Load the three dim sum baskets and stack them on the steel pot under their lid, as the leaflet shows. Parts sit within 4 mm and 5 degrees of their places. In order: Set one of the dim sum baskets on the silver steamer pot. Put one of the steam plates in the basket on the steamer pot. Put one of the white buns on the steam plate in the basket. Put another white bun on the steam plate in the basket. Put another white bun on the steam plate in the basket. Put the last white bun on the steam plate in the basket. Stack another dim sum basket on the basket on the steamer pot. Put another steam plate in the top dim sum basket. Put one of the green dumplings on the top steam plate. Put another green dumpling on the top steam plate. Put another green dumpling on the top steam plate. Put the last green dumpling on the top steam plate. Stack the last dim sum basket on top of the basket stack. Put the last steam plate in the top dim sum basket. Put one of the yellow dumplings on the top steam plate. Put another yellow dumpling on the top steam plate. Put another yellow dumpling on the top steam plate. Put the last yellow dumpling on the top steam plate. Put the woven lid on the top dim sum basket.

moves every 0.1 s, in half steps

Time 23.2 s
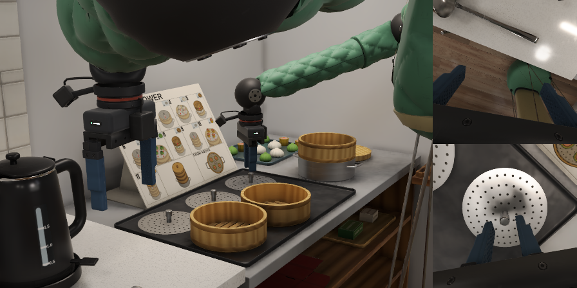C514 R522622651500600499475500597032e640526674 L465571449500600500546500589110e498495329

R504510500
R504522500
R503528499
R503528499
R503524499503500499500
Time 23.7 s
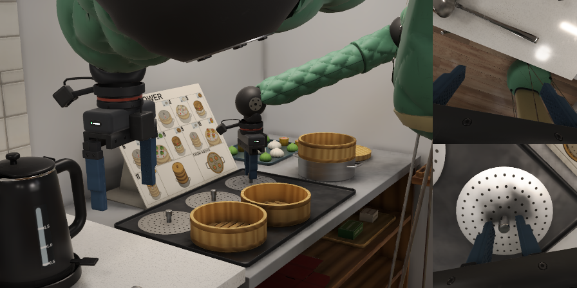C514 R523629651500600500475500597032e640529673 L465571449500600500546500589110e498495329

R503516499
hold
hold
R503498499500500500468
hold
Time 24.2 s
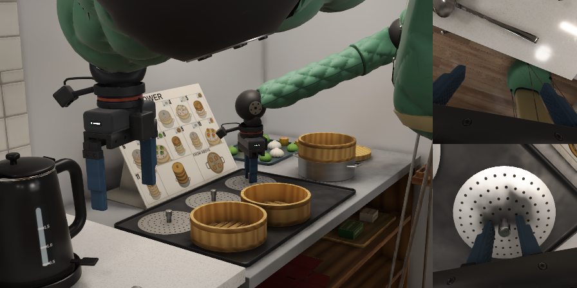C514 R523630651500600500475500597026e639530673 L465571449500600500546500589110e498495329

hold
hold
hold
hold
R503478499
R504452500
